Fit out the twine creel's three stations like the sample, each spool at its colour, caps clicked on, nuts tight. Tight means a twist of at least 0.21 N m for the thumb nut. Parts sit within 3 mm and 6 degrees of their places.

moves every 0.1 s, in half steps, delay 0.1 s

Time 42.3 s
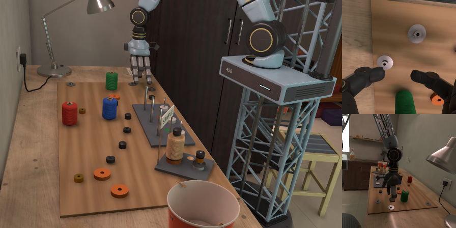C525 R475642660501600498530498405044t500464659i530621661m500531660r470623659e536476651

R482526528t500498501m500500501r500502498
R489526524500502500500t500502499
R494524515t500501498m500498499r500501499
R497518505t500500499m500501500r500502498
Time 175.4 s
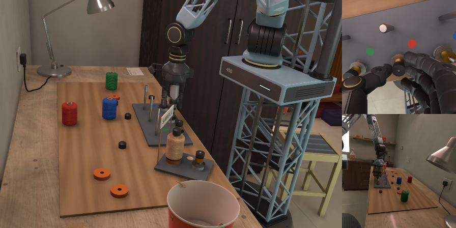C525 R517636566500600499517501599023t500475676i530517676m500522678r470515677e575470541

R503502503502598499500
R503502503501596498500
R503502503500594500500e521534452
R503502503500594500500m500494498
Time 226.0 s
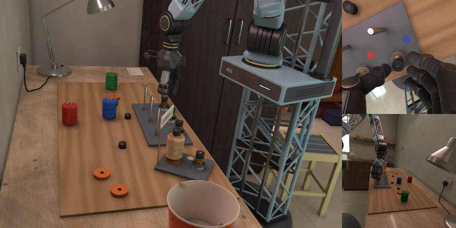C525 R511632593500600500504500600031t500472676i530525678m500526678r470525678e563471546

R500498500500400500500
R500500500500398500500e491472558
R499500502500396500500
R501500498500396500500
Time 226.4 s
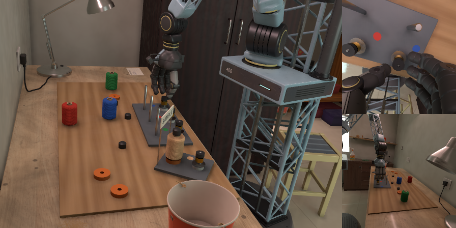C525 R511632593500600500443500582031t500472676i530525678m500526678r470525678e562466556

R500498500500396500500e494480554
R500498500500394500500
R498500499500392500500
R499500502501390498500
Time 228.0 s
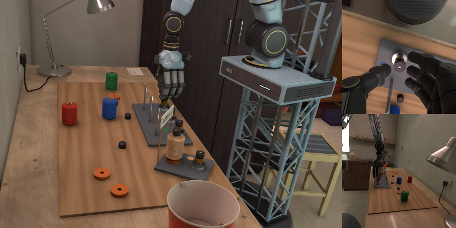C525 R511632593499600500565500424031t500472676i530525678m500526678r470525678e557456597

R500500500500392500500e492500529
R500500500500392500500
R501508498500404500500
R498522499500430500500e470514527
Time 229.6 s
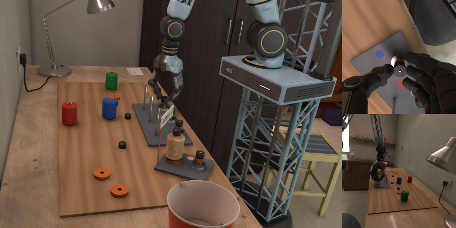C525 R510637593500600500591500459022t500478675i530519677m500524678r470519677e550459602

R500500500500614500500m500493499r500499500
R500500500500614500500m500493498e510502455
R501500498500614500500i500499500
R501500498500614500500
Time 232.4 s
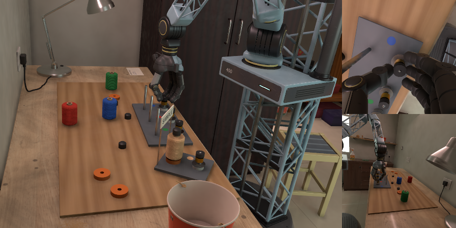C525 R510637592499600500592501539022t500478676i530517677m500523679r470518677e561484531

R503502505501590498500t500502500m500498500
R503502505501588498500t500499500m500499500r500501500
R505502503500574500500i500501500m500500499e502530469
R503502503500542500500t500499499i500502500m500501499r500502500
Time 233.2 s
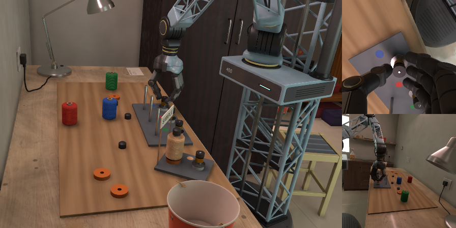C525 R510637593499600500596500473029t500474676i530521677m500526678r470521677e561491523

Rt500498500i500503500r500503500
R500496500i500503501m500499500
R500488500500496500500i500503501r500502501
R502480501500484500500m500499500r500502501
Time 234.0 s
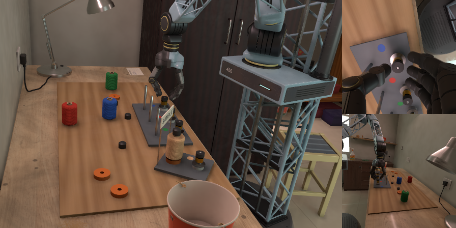C525 R511633593500600500599500511031t500472676i530525678m500526678r470525678e565484529

R498500499500406500500
R500500500500406500500e495464548
R499500502500406500500
R500500500500404500500e493466550
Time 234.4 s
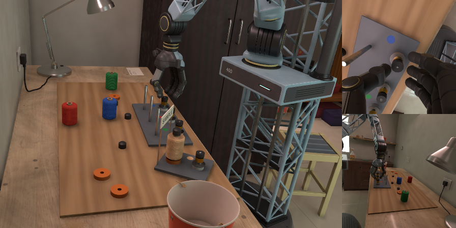C525 R511633593500600500571500571031t500472676i530525678m500526678r470525678e563476539

R500500500500402500500
R500498500500402500500
R500498500500400500500e495468557
R500498500500398500500
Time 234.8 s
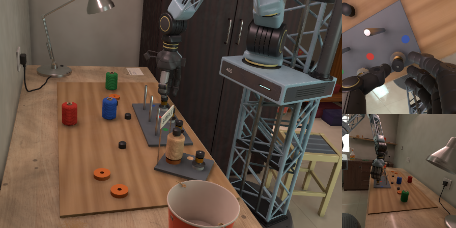C525 R511633593500600500516500599031t500472676i530525678m500526678r470525678e562471547

R500500500500396500500
R500500500498396499500e491476558
R500500500498396499500
R500500500500394500500
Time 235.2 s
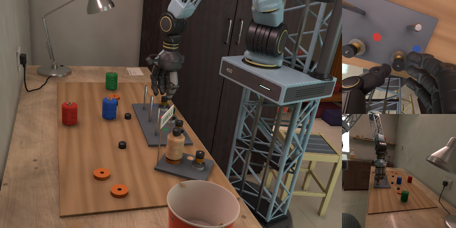C525 R511633593500600500437500578031t500472676i530525678m500526678r470525678e561464562

R500498500500392500500
R500498500500390500500
R500500500500390500500
R500500500500390500500e490488543
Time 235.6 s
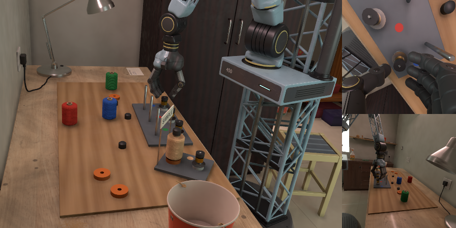C525 R511633593500600500402500519031t500472676i530525678m500526678r470525678e560461571

R498500501500392500500
R500498500500392500500
R499500502500392500500
R500500500500390500500
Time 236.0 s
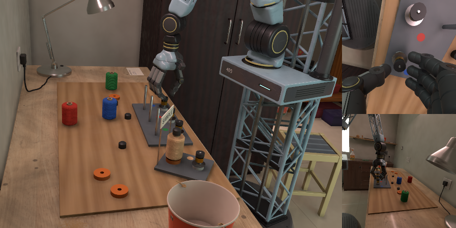C525 R511633593500600500423500436031t500472676i530525678m500526678r470525678e558458583

R500500500500390500500
R500498500500392500500e497496534
R500498500500392500500
R501500498500390500500
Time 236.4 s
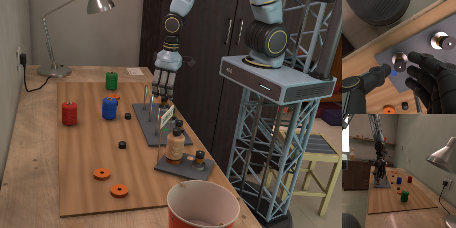C525 R511633593499600500491500400031t500472676i530525678m500526678r470525678e557457591

R500500500500390500500
R499500502500392500500
R500500500500392500500
R500500500500390500500
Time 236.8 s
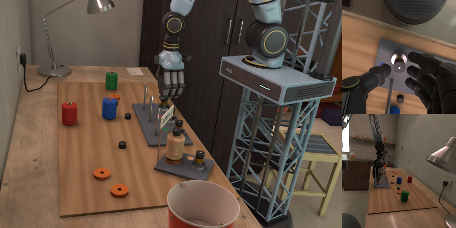C525 R511633593500600500557500418031t500472676i530525678m500526678r470525678e556457597

R500500500500390500500
R500500500500392500500e495500528
R500506500500404500500
R498518499500430500500e473512524
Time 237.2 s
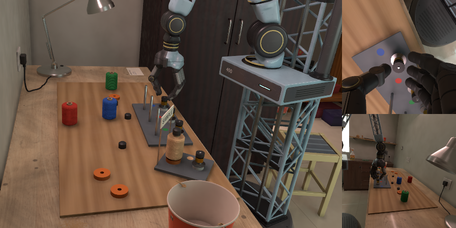C525 R511633593500600500599500490031t500472676i530525678m500526678r470525678e554457605

R496524499500460500500t500503500i500497500m500497500r500497500e467516522
R496520499500484500500t500505500i500495500m500495500r500495500e474512514
R501510498t500505500m500495500r500495500e486506507
Rt500505500i500495500m500499500r500495500
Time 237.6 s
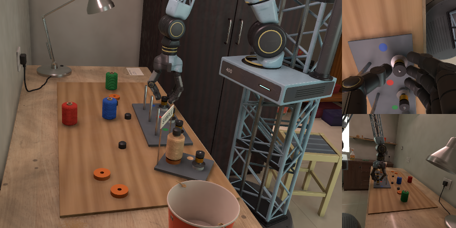C525 R510637593500600500600500508025t500476676i530522678m500524679r470522678e549460609

Rt500502499i500500499m500498499r500500499
Rt500504498i500500499m500497499r500499499
Rt500505497i500500499m500496498r500499499
R500502500500520500500t500505498
R500500500500564500500t500506498i500498500m500495499r500498500
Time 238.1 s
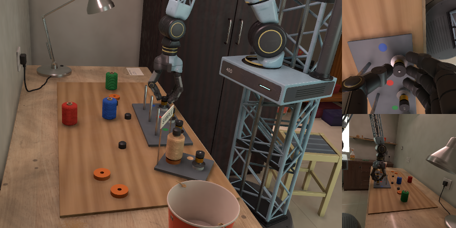C525 R510637593500600500600500507023t500477675i530520677m500523678r470520677e548460608

R500500500500600500500
R500500500500614500500i500498500m500494499
R500500500500614500500
R500500500500614500500t500506499r500499500
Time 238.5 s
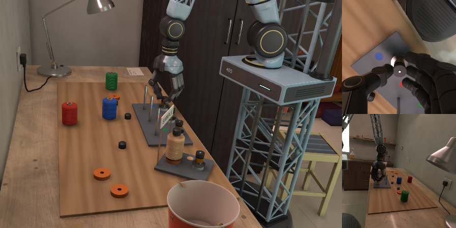C525 R510637593500600500581500441022t500478675i530518677m500523678r470518677e549459601

R500500500500614500500e511500453
R500500500500614500500
R501500498500614500500i500499500m500493498r500499499
R500500500500614500500t500506498
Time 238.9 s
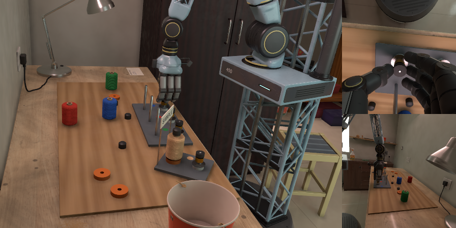C525 R510637593500600500522500402022t500478675i530518677m500523678r470517677e551459595

R500500500500614500500r500499500
R500500500500614500500i500499500
R498500499500614500500
R498502499500616500500t500507498
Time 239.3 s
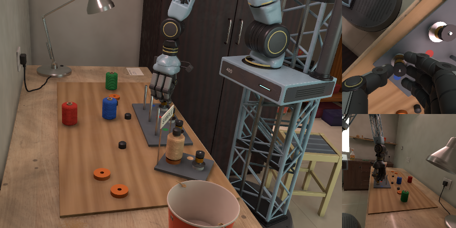C525 R511637593500600500443500418022t500478676i530517677m500523678r470516677e552460587

R498502499500616500500e507510442
R498500499500614500500
R498500499500612500500
R498502501500610500500
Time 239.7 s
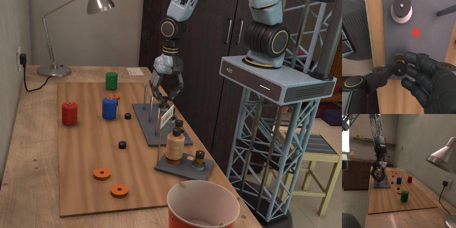C525 R511637593500600500401500487022t500478676i530517677m500523678r470516677e554462576

R498502501500610500500
R498502501501606498500
R498500501500604500500m500494499e508522440
R498502501502604501500
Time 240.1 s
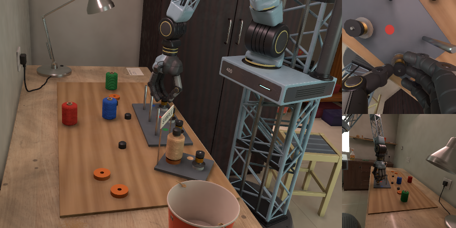C525 R511637592501600500427501569022t500478676i530517677m500522678r470516677e556466563

R499502502502604501500
R499502504500602500500
R499502504500600500500
R499502504501598498500
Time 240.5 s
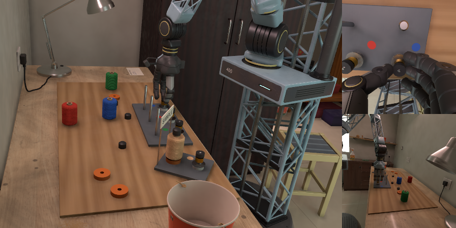C525 R510637592500600499493501600022t500477676i530517677m500522678r470516677e557470552

R499502504501598498500e507534444
R499502504500596500500
R501502504502594501500
R501502504501592498500e503534449
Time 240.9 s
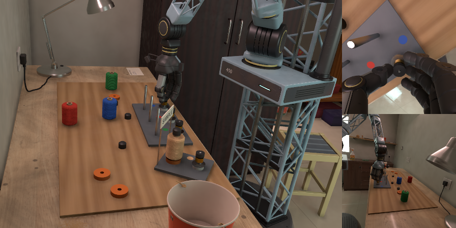C525 R510637592500600499552501585022t500477676i530517677m500522679r470516677e559475544

R501502504501590498500
R501502504500592500500
R503502505500592500500t500505498m500496499
R503502505501590498500t500501500m500499500e503536457
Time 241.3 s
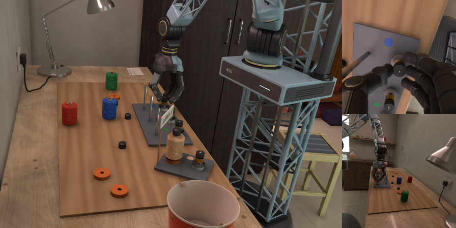C525 R510637592499600499596501527022t500478676i530517677m500523679r470516677e560483532

R503502503501588498500t500499500m500500499
R503504503501566498500t500499500i500501500m500501500r500501500
Rt500499500i500502500r500502500
R501502502500506500500t500499500m500501500
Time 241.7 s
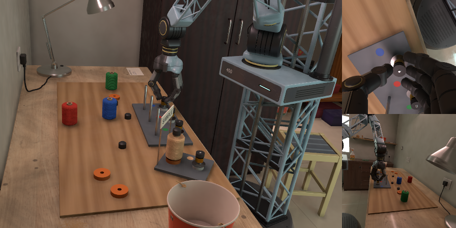C525 R510637592500600499597500476024t500476676i530517677m500523678r470516677e561488527

R502500501500500500500t500496500i500505500m500504500r500505500
Rt500495500m500504500
Rt500495499m500503500
Rt500498500i500503501m500500499r500504501
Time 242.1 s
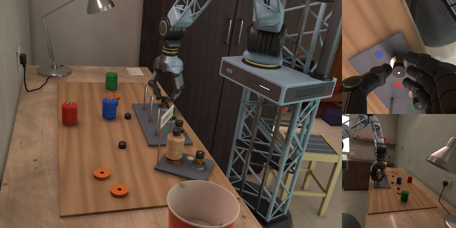C525 R510638593500600499596500473032t500472676i530521677m500527679r470521677e561488527

R500496500500498500500t500501500i500503501
R500490500500496500500t500501500i500503501m500499500r500503501
R502482501500486500500m500499500
R504478501500474500500
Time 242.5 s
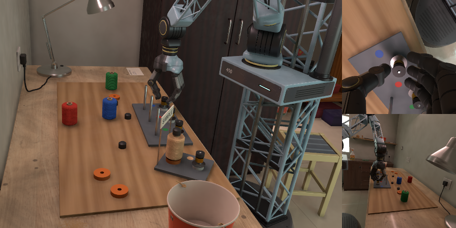C525 R510636593500600499597500475032t500472676i530524678m500527678r470524678e562486528

R504482501500452500500r500501500e515472521
R502490501500428500500i500501500e504470530
R500498500500412500500
R498500501500406500500
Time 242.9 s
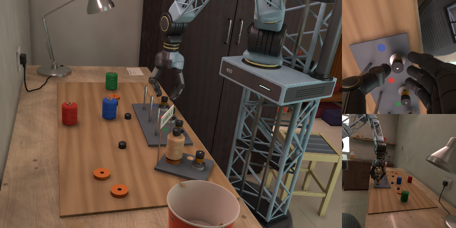C525 R511633593500600499599500516031t500472676i530525678m500526678r470525678e564480534

R498500499500406500500
R500498500500404500500
R500498500500402500500e497466551
R499500502500400500500
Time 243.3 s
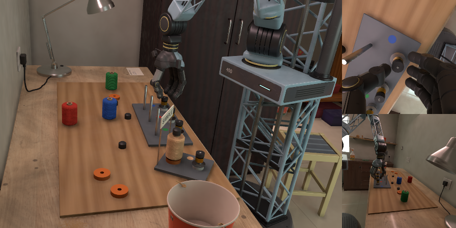C525 R511633593500600499573500569031t500472676i530526678m500526678r470525678e563474543

R500500500500400500500
R500498500500400500500
R500498500500398500500e494474554
R500500500500396500500
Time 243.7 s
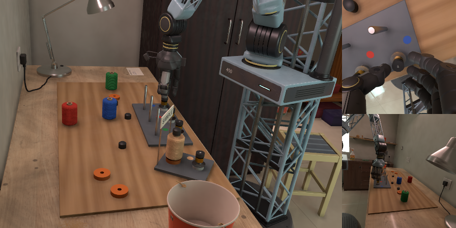C525 R511633593501600500500500600031t500472676i530526678m500526678r470525678e561466557

R500500500500396500500
R500500500500396500500e492480552
R500500500500394500500
R500500500500392500500
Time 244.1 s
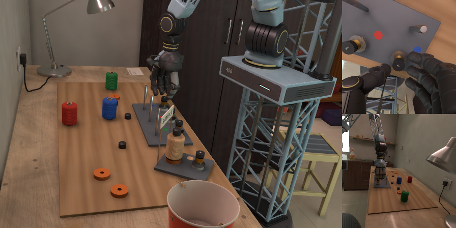C525 R511633593500600501431500573031t500472676i530526678m500526678r470525678e560462568

R499498502498390499500e493486550
R500498500498390499500
R501500498500392500500
R500500500500392500500
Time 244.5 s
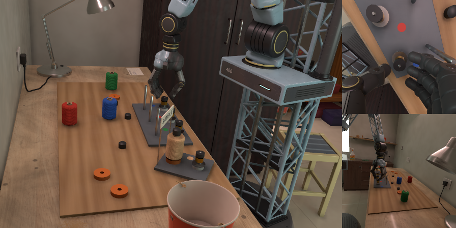C525 R511633593500600500400500502031t500472676i530526678m500526678r470525678e558459578

R500500500500390500500
R500498500500390500500
R500498500500392500500
R500500500500392500500
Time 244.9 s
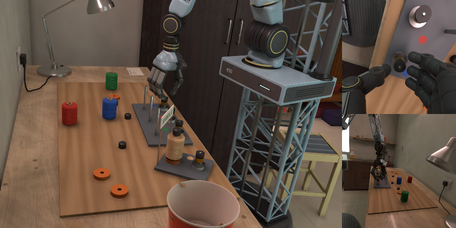C525 R511633593500600500428500430031t500472676i530526678m500526678r470525678e557458587

R500500500500392500500
R500500500500390500500
R500500500500390500500e494498531
R499500502500392500500
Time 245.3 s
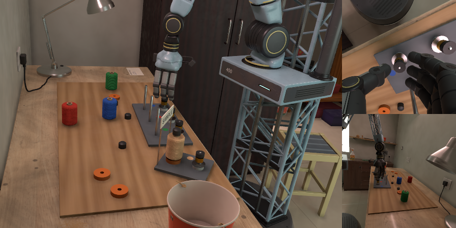C525 R511633593500600500500500400031t500472676i530526678m500526678r470525678e556457595

R500500500500392500500
R500498500500390500500
R500500500500390500500
R500500500500392500500
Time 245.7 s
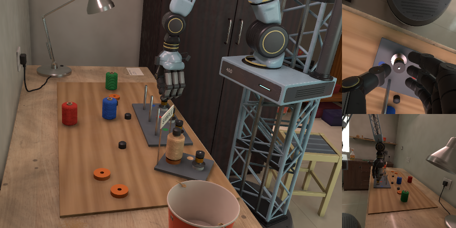C525 R511633593500600500571500430031t500472676i530526678m500526678r470525678e555457603

R500500500500392500500
R498504499500402500500
R498518499500428500500
R496524499500456500500t500503500i500498500m500497500r500497500
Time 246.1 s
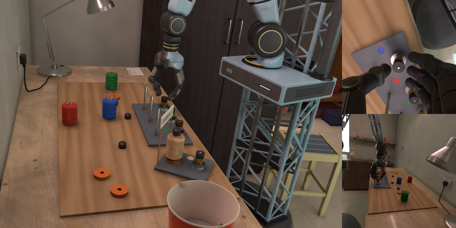C525 R511633593500600500599500488031t500472676i530526678m500526678r470525678e553458608

R498520499t500505500i500495500m500495500r500495500e472512511
R500510500t500505500m500495500r500495500e485508510
Rt500505500i500495500m500501500r500495500
R500502500500500500500t500501500i500501500m500499500r500500499
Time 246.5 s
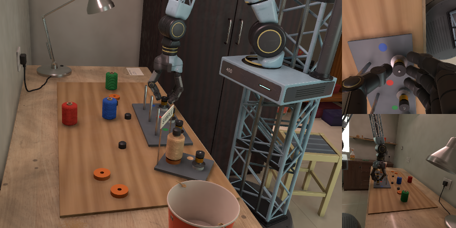C525 R510637593500600500600500508025t500476676i530521678m500523678r470521678e548460611

Rt500504498i500500499m500497499r500499499
Rt500506497i500499499m500494498r500499499
R500502500500518500500t500504499i500499500m500496499r500499500
R500502500500560500500t500504499i500499500m500496499r500499500
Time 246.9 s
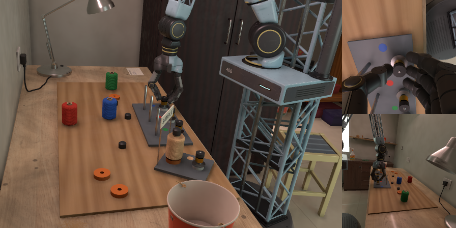C525 R510638593500600500600500508024t500477675i530521677m500524678r470520677e548460611

R500500500500596500500t500504499i500499500m500495499r500499500
R500500500500612500500t500505499
R500500500500616500500i500498500r500499500
R500500500500616500500t500506498m500494498
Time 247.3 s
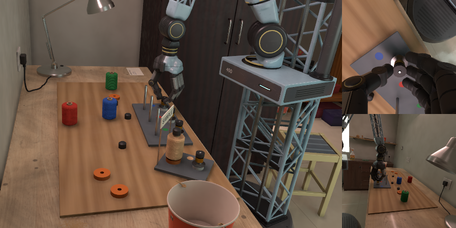C525 R510638593500600500588500452022t500478675i530520677m500523678r470519677e548460606

R500500500500614500500t500506498i500498499m500493498r500498499
R501500498500614500500e511500453
R501500498500614500500r500498500
R499500498500614500500
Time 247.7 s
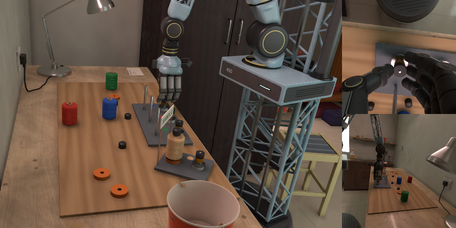C525 R511638593500600500513500401022t500478675i530517676m500523678r470517676e551460595

R498500499500614500500
R498500499500614500500
R498500499500614500500
R498500499500614500500
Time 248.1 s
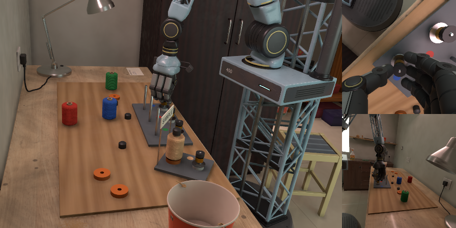C525 R511638593500600500436500423022t500478675i530517676m500523678r470516677e552460587

R498500499500614500500e508508446
R498500499500614500500
R498500499500614500500
R498500501500616500500t500507498
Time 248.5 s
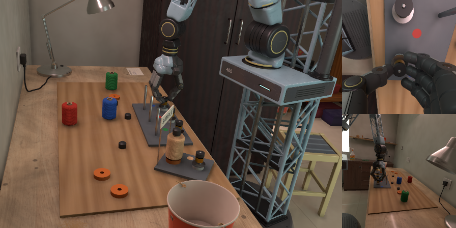C525 R511638592500600500400500495022t500478676i530517676m500523678r470516677e553462577

R498500501502614501500
R498500501502612501500
R498502501500608500500
R499502502500606500500e507520444
